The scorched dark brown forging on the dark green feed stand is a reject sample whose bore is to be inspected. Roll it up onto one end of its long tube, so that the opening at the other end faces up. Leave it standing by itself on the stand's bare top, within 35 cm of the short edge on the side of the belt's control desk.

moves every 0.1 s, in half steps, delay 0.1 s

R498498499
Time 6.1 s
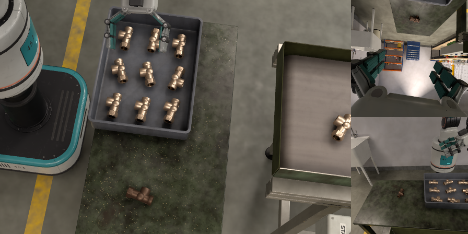C568 R492777413496546411598486489120e418666464

R498502499
R497512498e503516499
R497526498e500530500
R498538499e504540501
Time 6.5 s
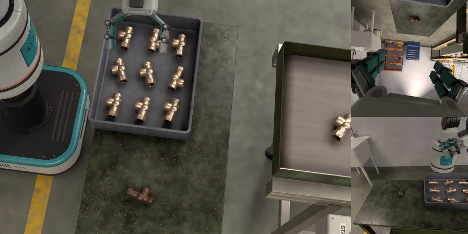C568 R492780413496546411598486489120e418667464

R498548499e514544500
R498542499e507542500
R498536499e500540500
R496534499e497538501
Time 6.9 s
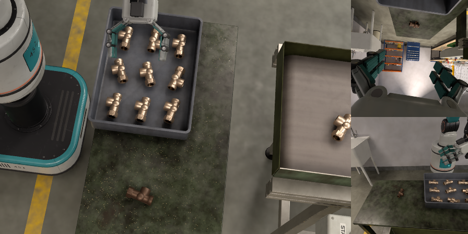C568 R492791413496546411598486489120e420679464

R496534499e500538500
R498536499e500540500
R498536499e500540500
R498534499e500538500
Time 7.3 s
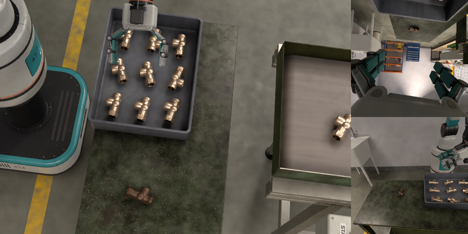C568 R492799413496546411598486489120e420687464

R497534498e500538500
R497534498e500540500
R498534499e497540501
R498528499e494538498
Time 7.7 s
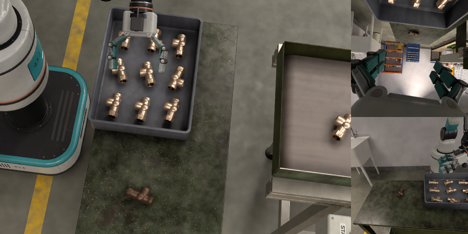C568 R492806413496546411598486489120e420693464

R498516499e491526499
hold
hold
hold
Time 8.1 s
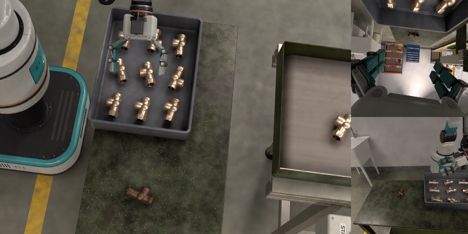C568 R492809413496546411598486489120e418699464

hold
hold
R496502485501500488460
R495506468501502474500
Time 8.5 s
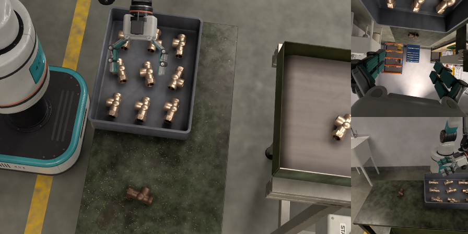C568 R492810413497546411598485489120e418699464

R495510451504502459500
R493512439508502450500
R489514432511502445500
R490516430513504441500
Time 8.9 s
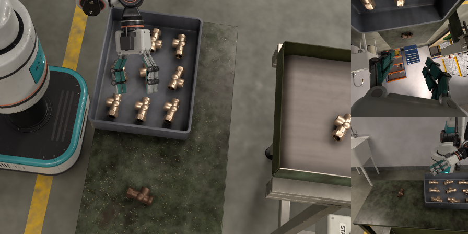C568 R491813399512549414585450484080e413697459

R490518430516506441500
R489520432521506441500
R487520433523506441500
R487520433527506443500
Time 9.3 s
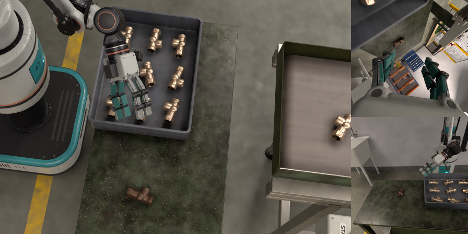C568 R489817386529552419559424473080e410696454

R486520435529506447500
R488522436532508449500
R489524439537510450500
R487524440540510452500
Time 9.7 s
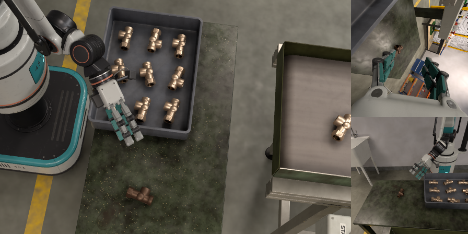C568 R487824370548555431520417447080e410697442

R488524443542510456500
R490526444543510459500
R493528447543512462500
R493528449546512464500
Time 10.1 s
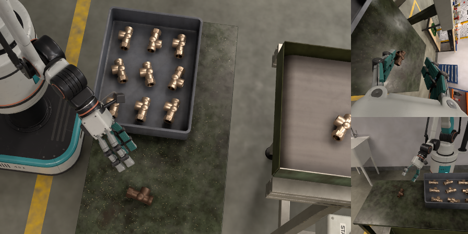C568 R485830357561558446490438423080e410701429

R497530454551512467500
R501532460552512470500
R507534466551514475500
R509534472548512479500
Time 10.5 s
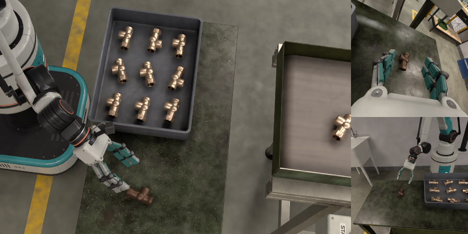C568 R485837348569560461473471408080e410706418

R512530482539510485500
R513524487528508490500
R508512496
R500502500503500499500
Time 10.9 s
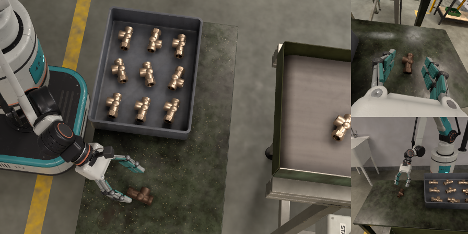C568 R489844344573562472465500407080e413713408

R498496503
hold
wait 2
R498496503
R498494503
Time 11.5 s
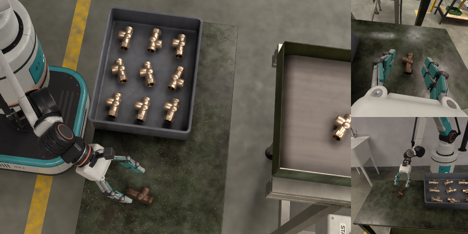C568 R488844344573562472465500406080e413713408

hold
hold
hold
R509512497
R522530493
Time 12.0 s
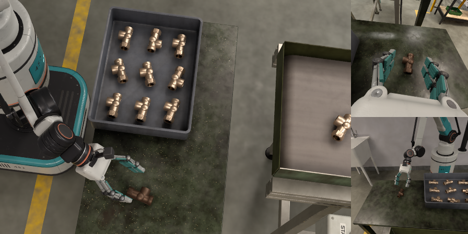C568 R488843344573562472465500406080e412712408

R530544489
R532546488500500500491
R524538493
R514526497502500501460
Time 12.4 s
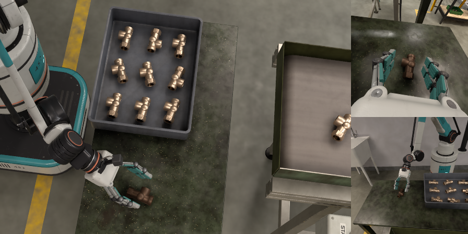C568 R495853342573562472465500406080e419720401

R506512499500500500460
R502504501500500500460
R499500502500500500490
R499500502500500500490
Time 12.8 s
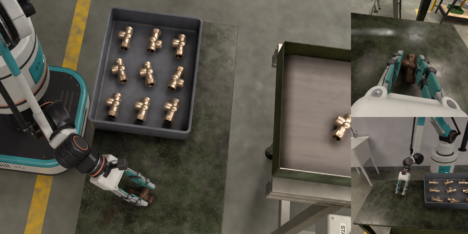C568 R497857341573562472465500406041e422724399

R499500502500500500490
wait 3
R499490502498496506500
R501478503495492514500
R501470506494488520500
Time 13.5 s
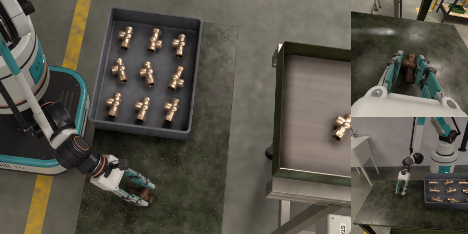C568 R497855341571566474468497405041e421721401

R501470506492484526500
R501474503491482528500
R502476504491482528500
R502480504491482528500
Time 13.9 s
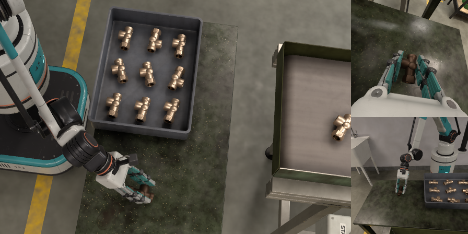C568 R498851342561576478480487403041e419716407

R501482506491482528500
R501484506491482528500
R501486506492482529500
R501488503492482529500
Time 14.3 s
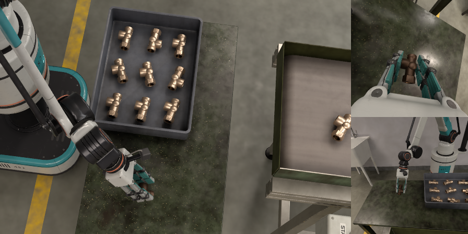C568 R498848342546587480498478402041e419712413

R501488503490480529500
R501490506491480528500
R501492506491482528500
R499494504491482528500
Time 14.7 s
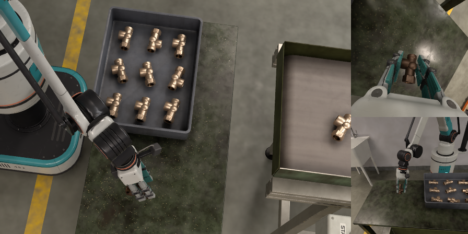C568 R499846343528594480518474405041e421711417

R499494504492482529500
R499496504491482530500
R499498504490482529500
R498498506491480528500
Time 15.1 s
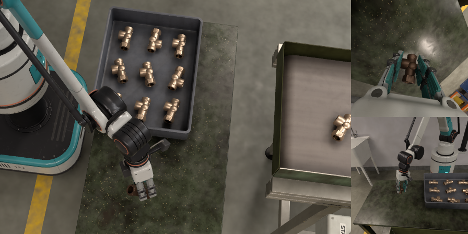C568 R499846343510597476537474411041e425712418

R497498505492480529500
R498500503491482530500
R499502504490482529500
R498504506491482528500
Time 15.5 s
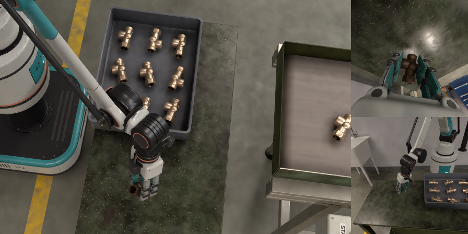C568 R498847344490594469557479420041e432716420

R495506504492482529500
R495506504492482529500
R497506505490482529500
R497508505490480529500
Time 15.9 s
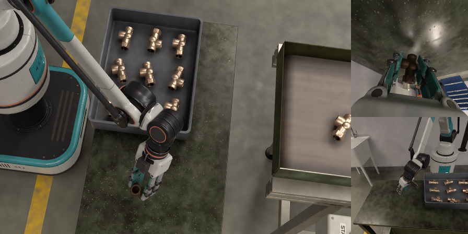C568 R498849344477589462569487429041e437720420

R496510502492482529500
R496510502493486524500
R498506503495488518500
R498502503
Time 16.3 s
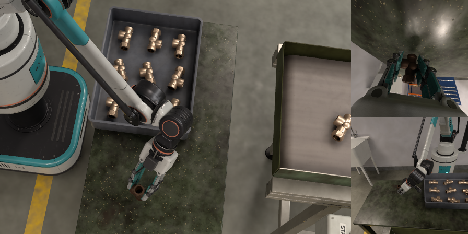C568 R497852345465581453579498439041e444726420

R498498503499498502500
hold
hold
R499504502
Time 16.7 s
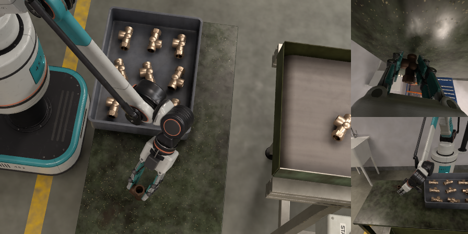C568 R497852345464580452581500441041e445727420

R499514502
R499514502
R499508502500500500529
R499502502
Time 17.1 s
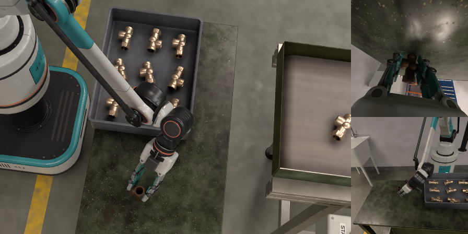C568 R497856345464580452581500441041e447729419

hold
hold
hold
hold
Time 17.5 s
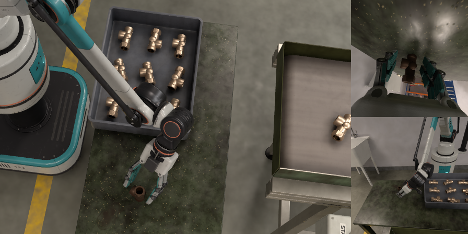C568 R497856345464580452581500441070e447729419

R501494503499500502540
R505480511499500502540
R513464521497500501539
R519444530495500504500
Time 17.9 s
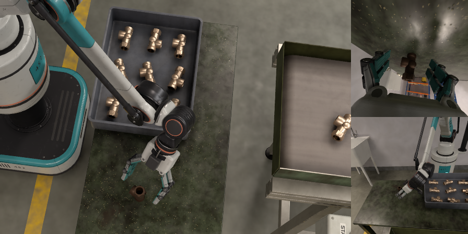C568 R499852347464579451581500441110e447727422

R525430539490500508500
R529416542482500512500
R529410542477500516500
R524424536477500516500
